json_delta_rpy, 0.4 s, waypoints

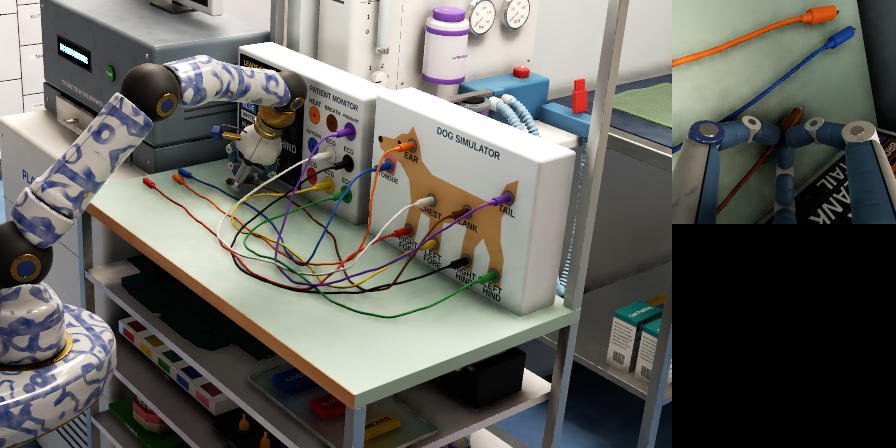R 589 161 16, -9 49 -87, 79 57 24, 5, tips 0 -13 131, 9 5 129, -7 5 131. Base. Camera -542 -1580 842, 57 72 -40, 80 -60 5

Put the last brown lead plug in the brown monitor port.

{"arm": {"position": {"x": 0.0, "y": 0.1, "z": 15.2}, "grip": 0.00, "thumb": {"thumb_x": 0.0, "thumb_y": 8.1, "thumb_z": -4.3}, "index": {"index_x": -6.5, "index_y": -4.1, "index_z": -3.7}, "middle": {"middle_x": 9.8, "middle_y": -7.2, "middle_z": -7.0}}, "base": {"forward": 0.2, "left": 0.0, "turn_left": 0.0}}
